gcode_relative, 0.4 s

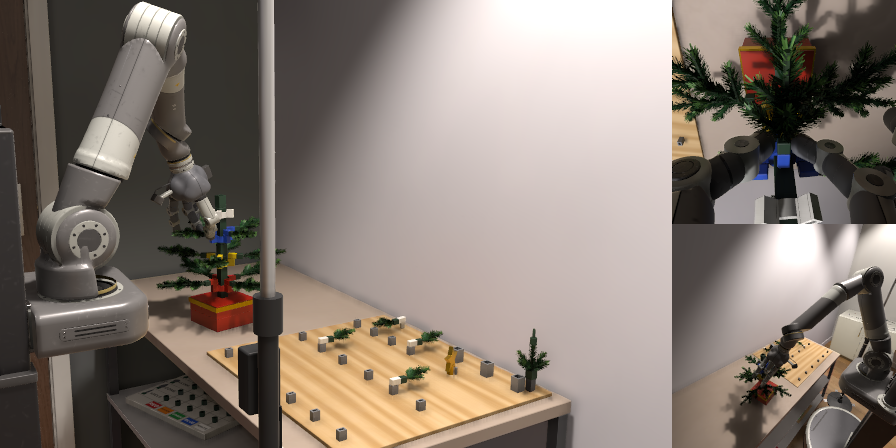R 442 408 1012, 35 14 -93, -20 98 7, 13, tips 0 -20 175, 30 94 176, 0 16 177, -30 96 176. Base. Camera -204 -1408 1436, 48 85 -21, 87 -49 1

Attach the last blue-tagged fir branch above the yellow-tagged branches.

G91 G1 X0.0 Y0.0 Z0.0 A0.0 B0.0 C0.0 S24.4
M100 (thumb) 0.0 -3.1 1.0
M100 (index) 0.0 26.0 -15.2
M100 (middle) 0.0 4.9 1.0
M100 (ring) 0.0 28.3 -18.1
